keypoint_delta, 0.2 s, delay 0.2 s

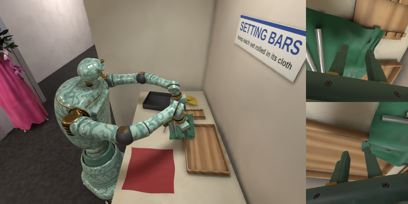R 154 686 642, 28 96 8, -37 3 93, 27. L 178 697 876, 32 95 -3, 94 -32 -9, 33. Base. Camera 786, -3 57 82, 100 5 0

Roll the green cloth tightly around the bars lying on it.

R486501491493504510470506496 L478506486481510500478501503 B500500500
